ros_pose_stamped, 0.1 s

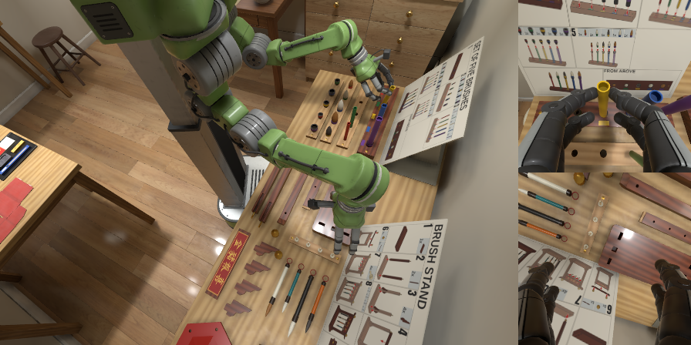R 383 -446 178, 0 0 -100, 0 100 0, 126, tips 18 -74 147, 18 74 147, -18 74 147, -18 -74 147. L 569 41 148, 64 -28 -71, -40 -92 0, 11, tips 18 11 149, 18 -16 149, -18 -21 146, -18 21 147. Base. Camera 279 -664 866, -16 47 -87, 99 7 -15
right_pose: {position: {x: 0.3826, y: -0.4460, z: 0.1779}, orientation: {x: 0.000, y: -1.000, z: 0.000, w: 0.001}}
right_gripper: {position: 0.1261}
right_thumb: {thumb_x: 0.0184, thumb_y: -0.0739, thumb_z: 0.1467}
right_index: {index_x: 0.0184, index_y: 0.0737, index_z: 0.1467}
right_middle: {middle_x: -0.0184, middle_y: 0.0737, middle_z: 0.1467}
right_ring: {ring_x: -0.0184, ring_y: -0.0737, ring_z: 0.1467}
left_pose: {position: {x: 0.5687, y: 0.0409, z: 0.1485}, orientation: {x: 0.906, y: -0.190, z: 0.371, w: 0.077}}
left_gripper: {position: 0.0109}
left_thumb: {thumb_x: 0.0182, thumb_y: 0.0113, thumb_z: 0.1491}
left_index: {index_x: 0.0184, index_y: -0.0156, index_z: 0.1486}
left_middle: {middle_x: -0.0184, middle_y: -0.0211, middle_z: 0.1464}
left_ring: {ring_x: -0.0184, ring_y: 0.0212, ring_z: 0.1467}
base: {forward: 0.0000, left: 0.0000, turn_left: 0.000}

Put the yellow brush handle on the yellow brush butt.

right_pose: {position: {x: 0.3826, y: -0.4461, z: 0.1779}, orientation: {x: 0.000, y: -1.000, z: 0.000, w: 0.000}}
right_index: {index_x: 0.0184, index_y: 0.0736, index_z: 0.1467}
right_middle: {middle_x: -0.0184, middle_y: 0.0736, middle_z: 0.1467}
right_ring: {ring_x: -0.0184, ring_y: -0.0736, ring_z: 0.1467}
left_pose: {position: {x: 0.5679, y: 0.0401, z: 0.1490}, orientation: {x: 0.902, y: -0.189, z: 0.380, w: 0.078}}
left_gripper: {position: 0.0000}
left_thumb: {thumb_x: 0.0182, thumb_y: 0.0042, thumb_z: 0.1465}
left_index: {index_x: 0.0184, index_y: -0.0030, index_z: 0.1444}
left_middle: {middle_x: -0.0184, middle_y: -0.0204, middle_z: 0.1462}
left_ring: {ring_x: -0.0184, ring_y: 0.0214, ring_z: 0.1468}
